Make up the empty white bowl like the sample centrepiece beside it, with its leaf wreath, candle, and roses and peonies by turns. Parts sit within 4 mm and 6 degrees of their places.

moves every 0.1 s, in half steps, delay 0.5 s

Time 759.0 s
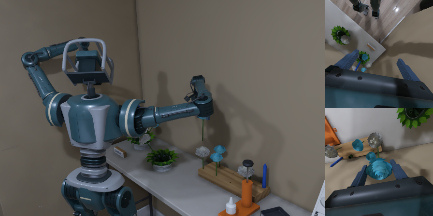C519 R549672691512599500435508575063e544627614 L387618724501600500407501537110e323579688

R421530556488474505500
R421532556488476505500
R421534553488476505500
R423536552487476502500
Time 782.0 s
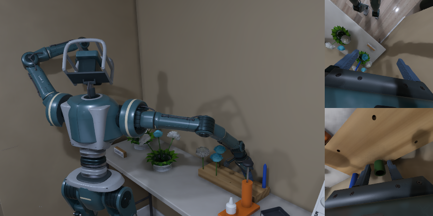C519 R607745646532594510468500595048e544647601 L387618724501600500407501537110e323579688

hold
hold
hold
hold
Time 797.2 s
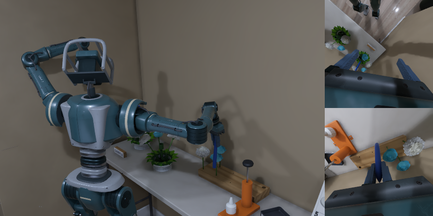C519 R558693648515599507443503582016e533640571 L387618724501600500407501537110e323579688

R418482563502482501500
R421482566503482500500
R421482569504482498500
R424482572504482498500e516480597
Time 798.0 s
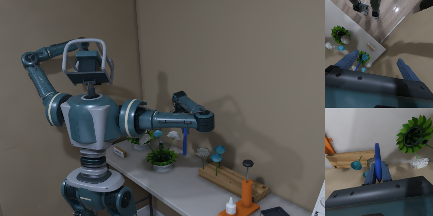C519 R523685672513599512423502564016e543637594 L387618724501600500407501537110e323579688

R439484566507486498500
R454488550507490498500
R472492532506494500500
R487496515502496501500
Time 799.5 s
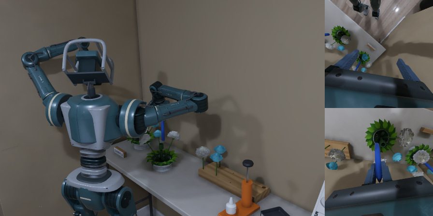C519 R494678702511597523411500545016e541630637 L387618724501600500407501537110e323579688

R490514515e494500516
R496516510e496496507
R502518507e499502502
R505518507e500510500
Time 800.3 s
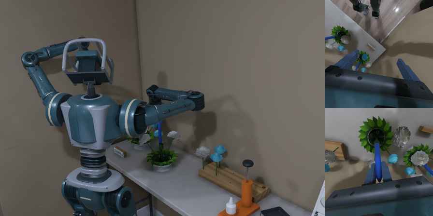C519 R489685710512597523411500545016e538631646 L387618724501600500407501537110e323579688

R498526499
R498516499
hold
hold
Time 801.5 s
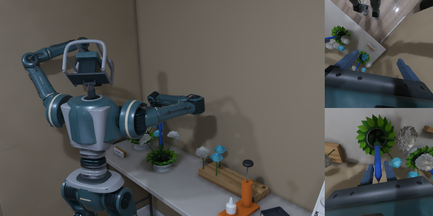C519 R490694710512596523411500545035e538636646 L387618724501600500407501537110e323580688

R494462492
R492444488
R493434483
R504430480
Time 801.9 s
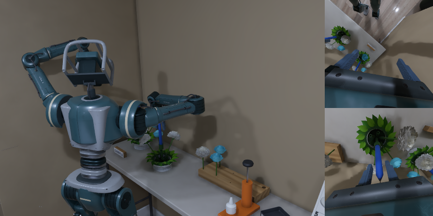C519 R490694710512596523411500545036e538636646 L387618724501600500407501537110e323580688

R522436474499502502540
R555460471497506503540
R583488469499508502540
R596512470499510502540
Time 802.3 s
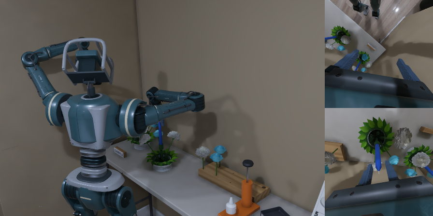C519 R488685708512596524411500545036e538632645 L387618724501600500407501537110e323578688

R595524471497510500540
R592532471497510500540
R590536473497510500537
R590540473500510500500
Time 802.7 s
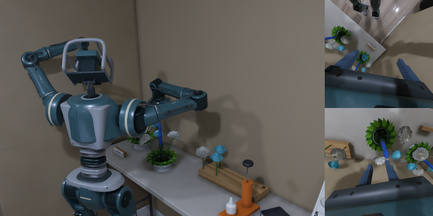C519 R497674703512597522412500548036e541628638 L387618724501600500407501537110e323578688

R589544472500510500500
R588546473497510500500
R586546475497510500500
R585548473500510500500
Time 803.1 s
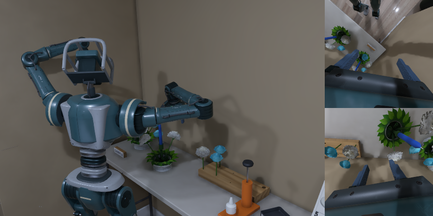C519 R517679696512597520416500554063e545632620 L387618724501600500407501537110e323578688

R583550472500510500500
R585550470498510499500
R580548472498510499500
R573544474499510502500
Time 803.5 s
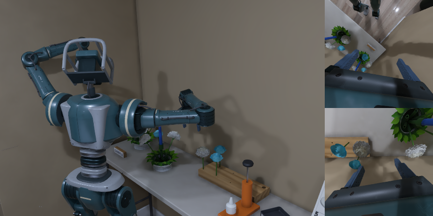C519 R537689690513598518420500560086e545636608 L387618724501600500407501537110e323578688

R562536478499508502500
R543524484
R525514490501502498500
R512508495501502498500e503494500
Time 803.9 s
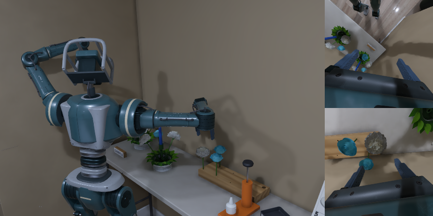C519 R556700684514598516425500566086e544639601 L387618724501600500407501537110e323578688

R508504497
hold
hold
hold
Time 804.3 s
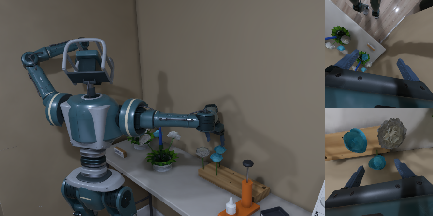C519 R567707680514598515428500569086e544640599 L387618724501600500407501537110e323578688

R506512505
R511526509497502500500
R511536512
R512538513
R512538511
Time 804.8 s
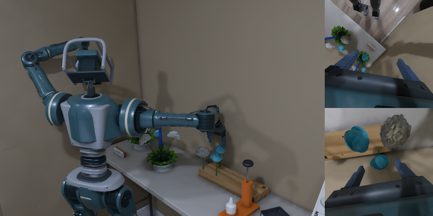C519 R569708679514598515429500570086e544639599 L387618724501600500407501537110e323578688

R512538511500500500497
R509532511501500498496
R508526507501500498497
R505514504
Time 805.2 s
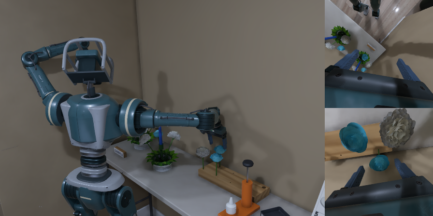C519 R571713681514598514429501571086e544640603 L387618724501600500407501537110e323578688

R502504501500500500497
hold
R500500500500500500497
hold
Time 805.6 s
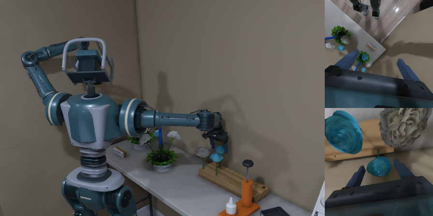C519 R573721683514598514429501571082e545642607 L387618724501600500407501537110e323578688

R500500500500500500497
hold
R500500500500500500497
hold
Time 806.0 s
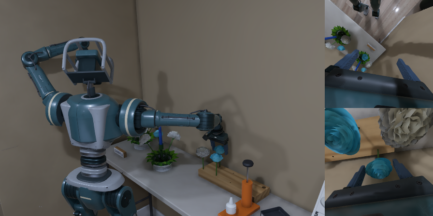C519 R574723684515598514429501571074e545643608 L387618724501600500407501537110e323578688

R500500500500500500497
hold
hold
hold
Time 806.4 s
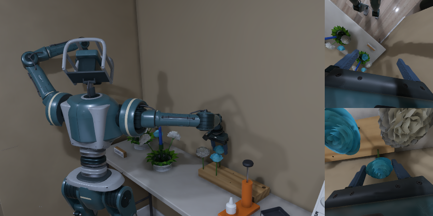C519 R574723684515598514429500571071e545643608 L387618724501600500407501537110e323578688

R500480500
R500460500
R500448500
R499442502
R490442505502498501500
R481448513505498504500
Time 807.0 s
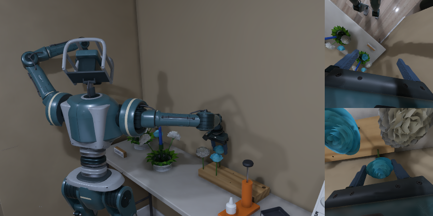C519 R574723684515598514429501571069e545643608 L387618724501600500407501537110e323578688

R474468517506498505500
R473486519506498505500
R482496511
R493500505
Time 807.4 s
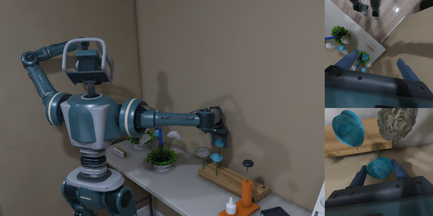C519 R573711684515598514429500570069e545641606 L387618724501600500407501537110e323578688

hold
hold
R482500511503498505500
R462498522508498509500
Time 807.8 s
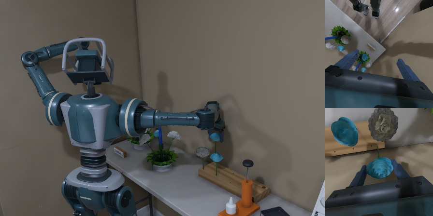C519 R568704687511598519428495569069e545640605 L387618724501600500407501537110e323578688

R437498535512494513500e502496507
R418496545517492517500e502496507
R402492545517490523500e501502508
R393488537516488527500e500504503
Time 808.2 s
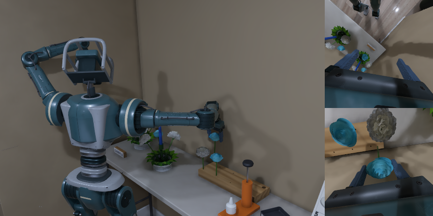C519 R567705688511598519428494569069e545640605 L387618724501600500407501537110e323578688

R391480521513486530500e500500497
R391478506510484531500e499500492
R397484492507486528500e499500486
R408490483504488525500
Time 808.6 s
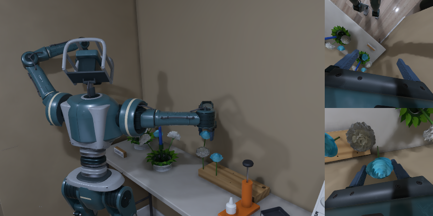C519 R549704697495595530426476563069e545640607 L387618724501600500407501537110e323579688

R429496483503492518500
R454500489502494510500
R477502493
hold
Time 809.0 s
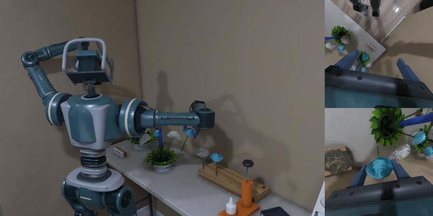C519 R528700700474590536427457554069e545640606 L387618724501600500407501537110e323578688

R501500498499500502500
hold
hold
hold
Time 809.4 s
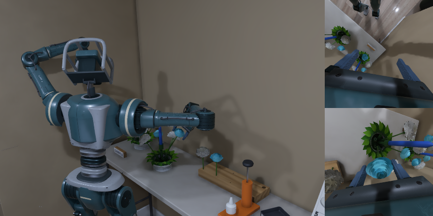C519 R514699697462585536429448549069e545640603 L387618724501600500407501537110e323578688

hold
R505510504
R509522505502500501500
R509528505500500503500
R509528505500500503500
R509522505
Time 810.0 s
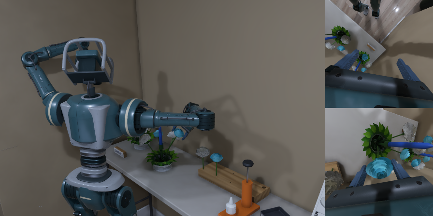C519 R514699696461585535430448549069e545640603 L387618724501600500407501537110e323578688

R506516502
R500516506
R496518510
R495520512
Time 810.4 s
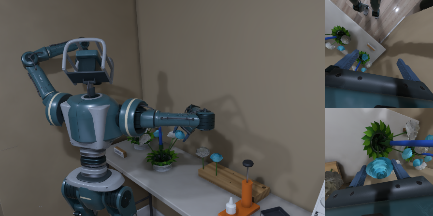C519 R516703697461585535430447549069e545641604 L387618724501600500407501537110e323578688

R492520509
R488524508
R483530504
R478538504
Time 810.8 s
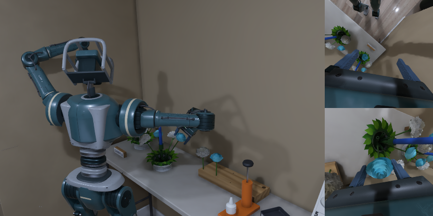C519 R517707698460584536431447549069e545642606 L387618724501600500407501537110e323578688

R482530505
R490516502
R496504499
hold
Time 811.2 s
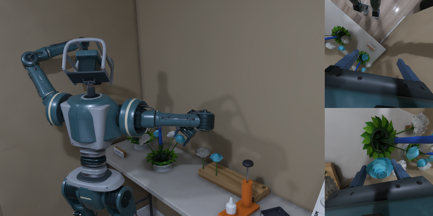C519 R515711701460584536431446548069e545644609 L387618724501600500407501537110e323578688

hold
R497506500499500502513
hold
hold
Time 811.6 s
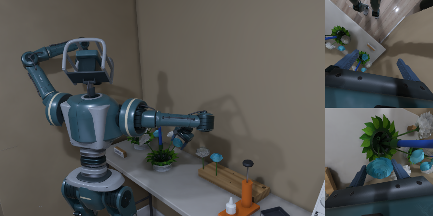C519 R512717701460584536431447548069e545645612 L387618724501600500407501537110e323578688

R500498500
R501494498
R509482492
R518466486
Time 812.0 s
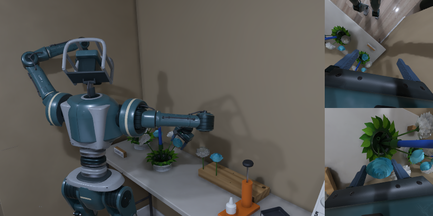C519 R512717701460584536431446549069e545646612 L387618724501600500407501537110e323578688

R523450480
R528442480498502499513
R530446505497510492500
R528456532492518485500
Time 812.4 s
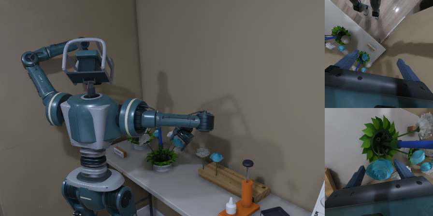C519 R511717701460584536431446549082e545646612 L387618724501600500407501537110e323578688

R522472554489522479500e505484555
R515486564487524478500
R513492567487526478500
R511496566486526480500
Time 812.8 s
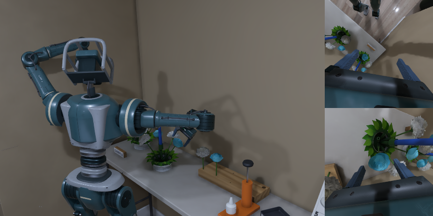C519 R516707698460585536431447549086e545642605 L387618724501600500407501537110e323578688

R509500566485524481500
R507502565486522482500
R505502549489518485500
R504500532492514491500
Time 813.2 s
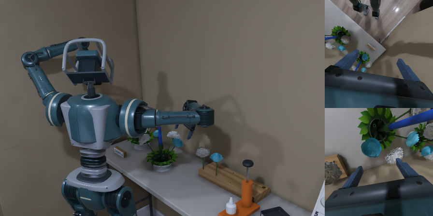C519 R521701708479592534433461564095e545639616 L387618724501600500407501537110e323579688

R502498515
hold
R500500500
hold
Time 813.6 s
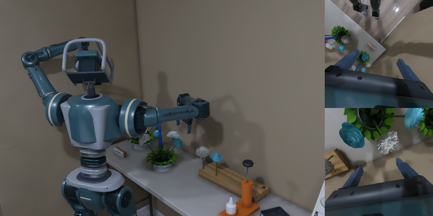C519 R524700722498597525442478579095e542638636 L387618724501600500407501537110e323579688

B499500499
B494500490
B486500473
B476500456
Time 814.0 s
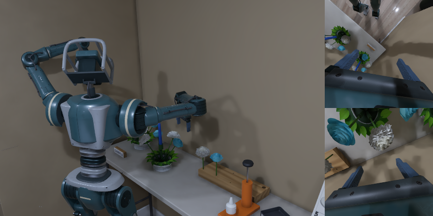C519 R524700727504598522447484583095e539637642 L387618724501600500407501537110e323579688

B469500445
B466501440
B468501442
B473500450
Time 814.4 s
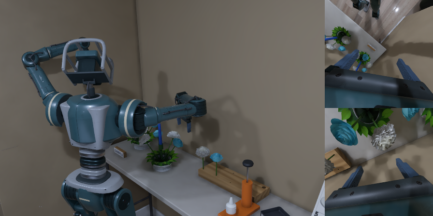C519 R526701723504598522448484584095e539637640 L389618724501600500408501539110e323579688

R500502503498500499500 B481500464
B491500482
hold
hold
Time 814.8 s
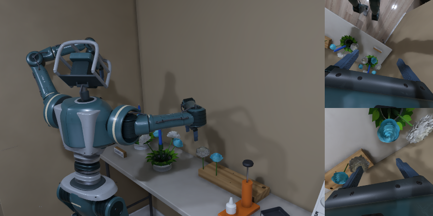C519 R535700689508597521463483591095e535637608 L400618713501600500416501554110e329579690

hold
R500498497
hold
hold
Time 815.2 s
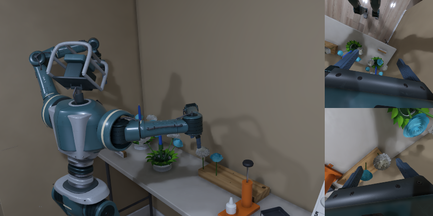C519 R538700671510597520471484594095e529637586 L405618707501600500421501562110e334579690

hold
hold
R503510508494506498500
R507520517491512495500
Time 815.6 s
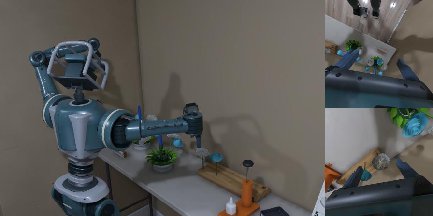C519 R538700672510598520471484594095e529637587 L406618707501600500421501562110e334579691

R508526521487516491500
R511526521485520490500
R508520515488518492500
R505512507491512495500
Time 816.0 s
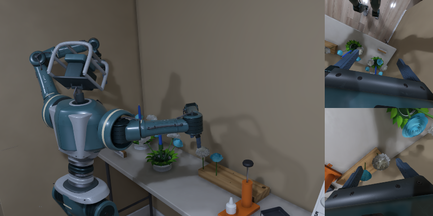C519 R538701672511598519472484595095e529637586 L406618707501600500421501562110e334579691

R500506503494506498500
R500504503497504497500
R500502500498502499500
hold
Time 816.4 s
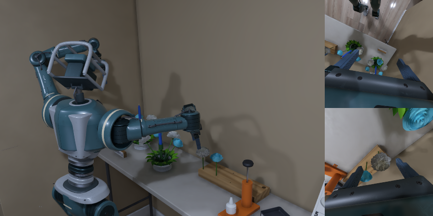C519 R540706676518598507484495599095e527638597 L405618707501600500421501562110e334579691

hold
hold
R509514505499500502500
R516528509
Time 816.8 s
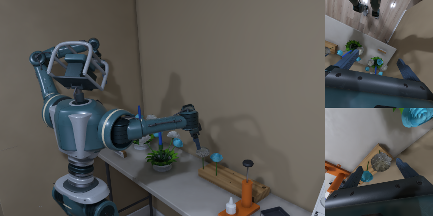C519 R540707677521598503489500599095e526638602 L406618707501600500421501562110e334579690

R520536507499500502500
R523536504
R523538501
R524536503
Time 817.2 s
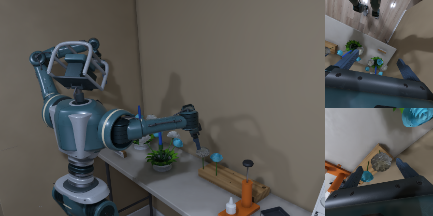C519 R541708677521598502489500599095e526638602 L405618707501600500421501562110e334579691

R520534502
R516526503
R510516501
hold
